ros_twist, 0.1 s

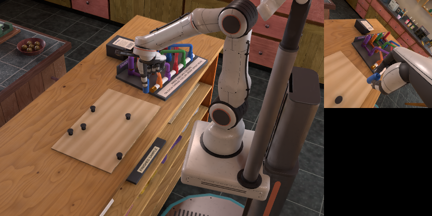R 436 -249 165, -1 2 -100, 5 -100 -2, 10, tips 21 43 176, 22 85 178, 10 62 94, -14 58 83, -30 58 75. Base. Camera 84 1125 1234, 15 -74 -65, -97 -23 5

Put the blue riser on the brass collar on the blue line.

twist: {linear: {x: 0.180, y: -0.132, z: 0.071}, angular: {x: 0.15, y: 0.04, z: 0.42}}
gripper: {position: 0.000}
thumb: {thumb_x: 0.000, thumb_y: 0.000, thumb_z: 0.000}
index: {index_x: 0.000, index_y: 0.000, index_z: 0.000}
middle: {middle_x: 0.000, middle_y: 0.000, middle_z: 0.000}
ring: {ring_x: 0.000, ring_y: 0.000, ring_z: 0.000}
little: {little_x: 0.000, little_y: 0.000, little_z: 0.000}
cmd_vel: {linear: {x: 0.000, y: 0.000}, angular: {z: 0.00}}
